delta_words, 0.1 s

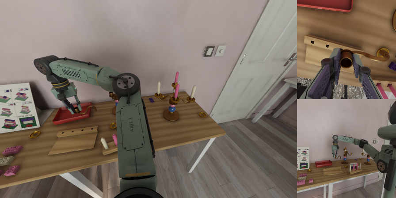R -413 379 422, 1 100 1, 90 -1 43, 24. Base. Camera 561, 0 59 80, 100 0 0

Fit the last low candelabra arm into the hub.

R right 12 up 8 away 18 cw 9 tipleft 1 close 9 B500500500
